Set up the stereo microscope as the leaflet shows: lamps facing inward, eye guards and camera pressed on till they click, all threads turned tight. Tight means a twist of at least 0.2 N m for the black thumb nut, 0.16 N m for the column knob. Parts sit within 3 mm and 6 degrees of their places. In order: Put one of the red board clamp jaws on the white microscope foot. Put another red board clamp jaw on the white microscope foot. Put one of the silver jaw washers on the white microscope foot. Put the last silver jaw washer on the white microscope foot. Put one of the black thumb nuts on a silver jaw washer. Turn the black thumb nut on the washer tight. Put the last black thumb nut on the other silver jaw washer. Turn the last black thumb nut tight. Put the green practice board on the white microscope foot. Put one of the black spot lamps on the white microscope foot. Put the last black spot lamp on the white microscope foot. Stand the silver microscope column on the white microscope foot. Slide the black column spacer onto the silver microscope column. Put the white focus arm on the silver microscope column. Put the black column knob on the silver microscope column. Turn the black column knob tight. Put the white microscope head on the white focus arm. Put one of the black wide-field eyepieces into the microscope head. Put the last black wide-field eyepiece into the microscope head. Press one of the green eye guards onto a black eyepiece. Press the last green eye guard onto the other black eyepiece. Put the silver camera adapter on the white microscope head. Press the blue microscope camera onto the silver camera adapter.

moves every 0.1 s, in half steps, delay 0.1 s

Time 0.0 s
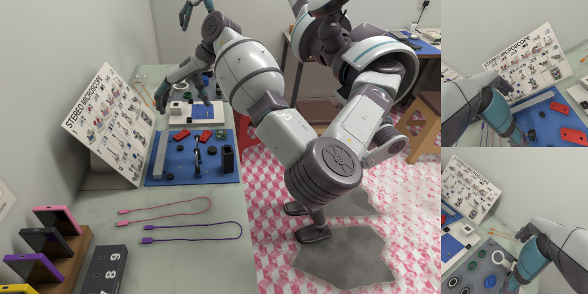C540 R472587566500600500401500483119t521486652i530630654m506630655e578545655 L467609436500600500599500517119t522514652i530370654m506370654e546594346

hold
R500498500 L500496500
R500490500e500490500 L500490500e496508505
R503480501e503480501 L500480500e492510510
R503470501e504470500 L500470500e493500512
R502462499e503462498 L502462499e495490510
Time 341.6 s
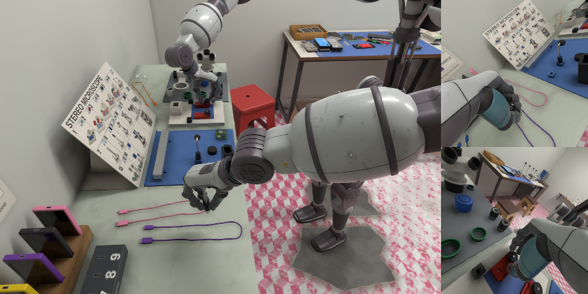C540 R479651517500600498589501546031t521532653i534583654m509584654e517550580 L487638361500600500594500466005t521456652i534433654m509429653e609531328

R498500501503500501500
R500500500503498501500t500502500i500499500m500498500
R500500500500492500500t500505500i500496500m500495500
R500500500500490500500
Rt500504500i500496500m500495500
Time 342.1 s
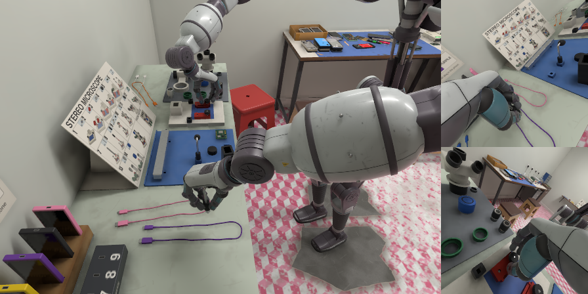C540 R479651517500600500587500550025t521536653i534581654m509581654e516550579 L487638362500600500594500466005t521456652i534433654m509429654e609531328

Rt500504500i500496500m500495500
Rt500504500i500496500m500495500
R500500500500504500500t500499500i500496500m500495500
R500500500500520500500t500501500i500501500m500499500
R500500500500544500500t501506498i499499499m500498498e506502513
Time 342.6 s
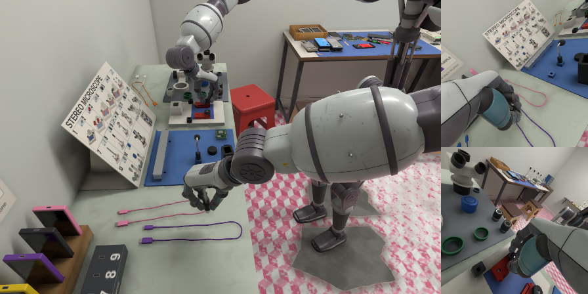C540 R479651517500600500587500549018t521537654i534576655m509575655e517550579 L487638362500600500594500466005t521456652i534433654m509429654e609531328

R500502500500574500500t501511497i499497499m500497498
R498500501498596501500t501512497i499495499m500496498e524510549
R501500502498606501500t501512497i499494498m500495498
R501500502497608499500t501511497e541504578
R501500502497608499500
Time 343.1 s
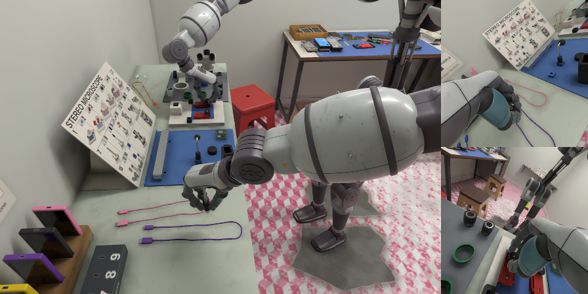C540 R479651517499600501599501484016t521540653i534577654m509575654e521552588 L487638362500600500594500466005t521456652i534433654m509429654e609531328

R500500500496608500500m500496499e554494591
R502500499497608502500
R502500499497606502500
R502500499497598502500e557480578
R500500500497592502500
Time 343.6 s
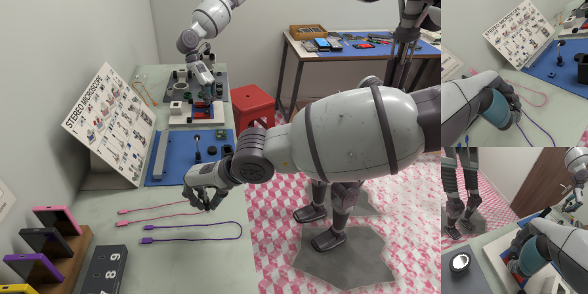C540 R479651517500600502533502406016t521539653i534577654m509574654e537549614 L487638362500600500594500466005t521456652i534433654m509429654e609531328

R500500500497576502500
R501498497497558502500e525474532
R501500497497546502500e512468519
R501500497497544502500
R501500497499544503500
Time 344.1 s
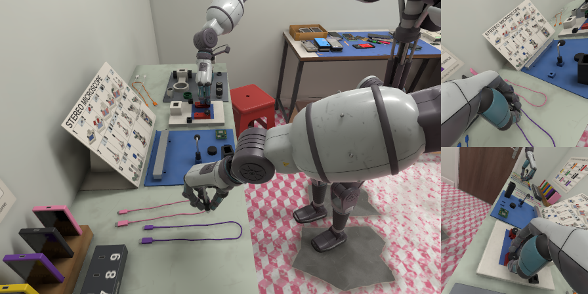C540 R479651518500600501478501402016t521539653i534576654m509574654e542543621 L487638362500600500594500466005t521456652i534433654m509429654e609531328

R501500497499542503500e504478507
R501500497498540501500
R501500497500538500500
R501500497500538500500
R499500498501540502500
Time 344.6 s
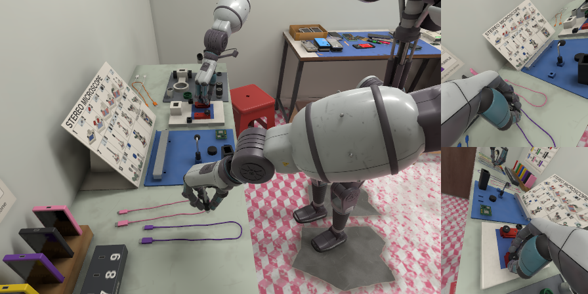C540 R479651518501600500443500418016t520539653i533576654m509574654e544540623 L487638362500600500594500466005t521456652i534433654m509429654e609531328

R499500498501546502500
R501500497501554502500e507530500
R498500497501562502500
R498500497499568503500t504512497i499496499
R498500497501582502500e479536471
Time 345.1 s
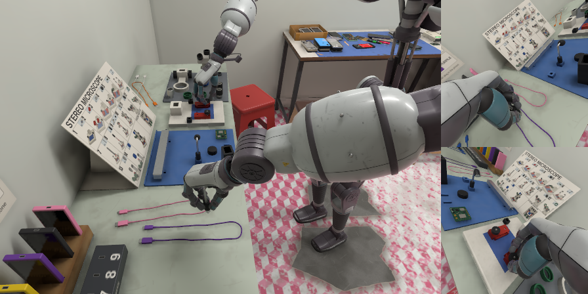C540 R479651518501600500410501457016t520539653i533576654m509574654e547549624 L487638362500600500594500466005t521456652i534433654m509429654e609531328

R498500497502596503500
R497500495504604502500e451548434
R497500495503608501500
R496500498504608500500e447552413 Lt504476491
R496500498504608500500
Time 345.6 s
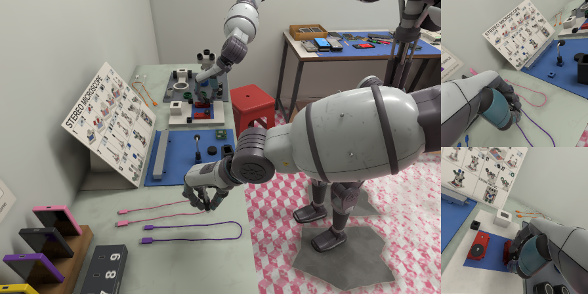C540 R479651518500600498406501535016t521539653i533576654m509574654e539558612 L487638362500600500594500466005t521456652i534433654m509429654e609531328

R496500498504608500500e455552408
R498500497504598500500
R498498497506560498500
hold
hold
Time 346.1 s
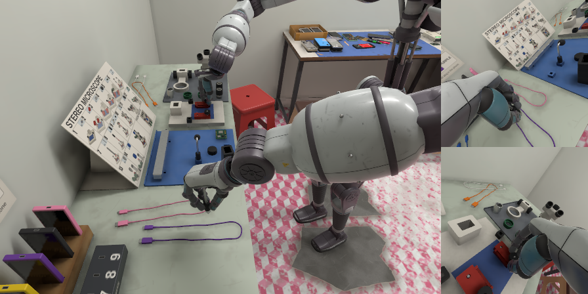C540 R479651517500600499465501594016t521539653i533576654m509575654e530570594 L487638361500600500594500466005t522456652i534433654m509429653e609531328

hold
R497500499502506499500t502509498i500497499m499497499
R496500500500510500500t501502500i500499500m500499500
R496500500500508500500t500499500i500501500m500501500
R497498499502500499500
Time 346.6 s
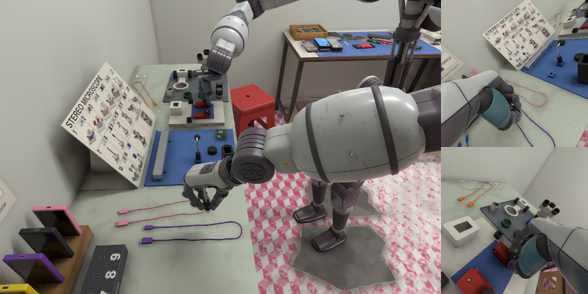C540 R479651517500600500469500595017t520539653i534577654m509575654e530571593 L487638362500600500594500466005t522456652i534433654m509429653e609531328

R497500499502486499500t501500500i500501500m500501500
R497500499500466500500t501499500i500501500m500501500
R498500501500434500500t501497500i500504500m500503500e513464546
R501500502500408500500t501494499i500506500m501508499
R501498502500394500500m501509499e536446582
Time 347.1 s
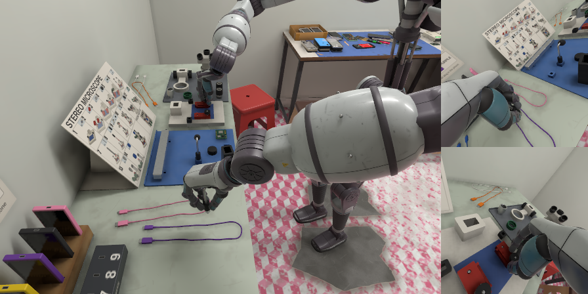C540 R478651517500600501439500579024t521535653i533580654m509579655e532565601 L487638361500600500594500466005t522456652i534433654m509429653e609531328

R504500502498392501500t500497500i500502500m500505500
R503500501497392499500t500500501m500500501e550444586
R501500502497392499500
R499498503496396500500t500501500m500499500
R502498503496402500500e541456552
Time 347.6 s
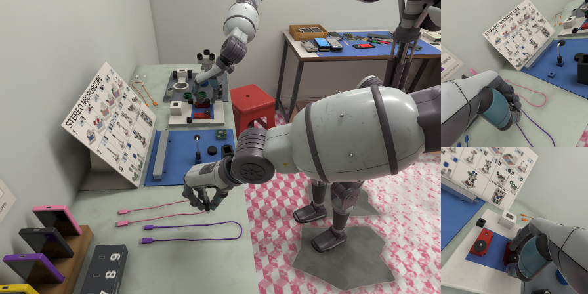C540 R479651517500600502400500503032t521532653i533583654m509584655e541554617 L487638362500600500594500466005t522456652i534433654m509429653e609531328

R502500503496416498500
R498498501496434498500
R500500500496442498500
R498500501497446499500e493466500
R497498502497452499500
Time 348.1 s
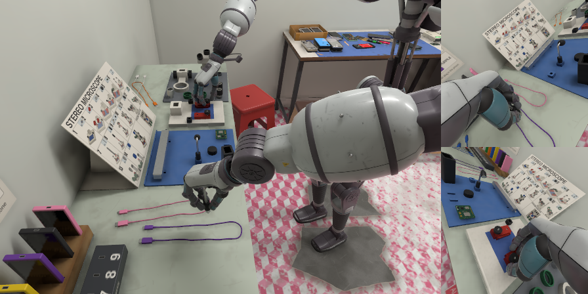C540 R479651517500600502423501436031t521532653i533583654m509584654e546545624 L487638362500600500594500466005t522456652i534433654m509429653e609531328

R498498501497458499500
R500502500499462498500e478468483
R498500501499462498500
R496498500501462497500
R498500501501462497500
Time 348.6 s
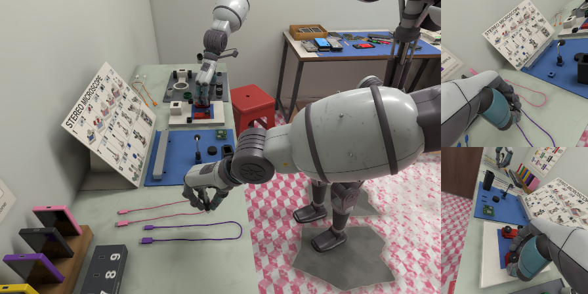C540 R479651517499600500457500410031t521532653i533583654m509584654e541536621 L487638362500600500594500466005t522456652i534433654m509429653e609531328

R500500500499456498500e500536496
R499500498499450498500e504552495
R502502499499448498500e500556488
R499498498500444500500e493550481
R500502500502428499500
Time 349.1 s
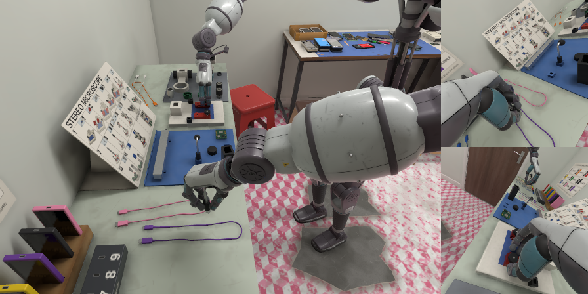C540 R479651517499600500494500400031t521532653i533583654m509584654e541545619 L487638362500600500594500466005t522456652i534433654m509429653e609531328

R500502500502412499500
R498498497502402499500e444522424
R499502498502396499500
R497500499503392498500e437510405
R500502500504392500500
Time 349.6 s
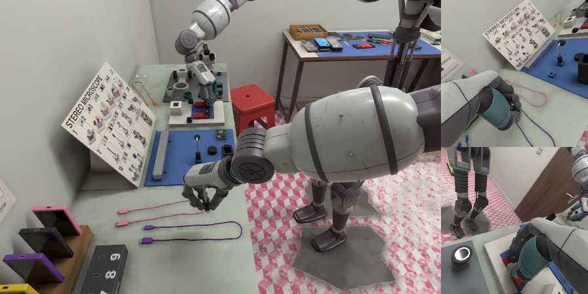C540 R479651517499600498567500426031t521532653i533583654m509584654e531554605 L487638362500600500594500466005t522456652i534433654m509429653e609531328

R497498499506392501500e447496410
R499500498506392501500e451484412
R497498499506390501500e457476421
R498500501506394501500
R498498501506428501500
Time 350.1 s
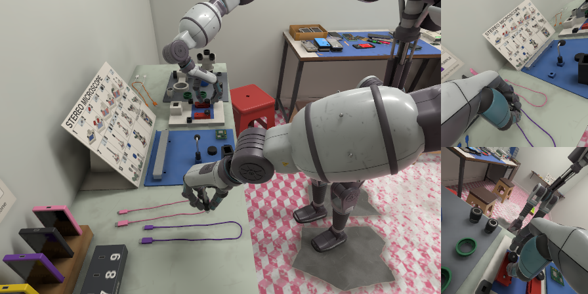C540 R479651517500600497599501516031t521532653i533583654m509584654e519552584 L487638362500600500594500466005t522456652i534433654m509429653e609531328

R498498501506470501500
hold
hold
hold
hold
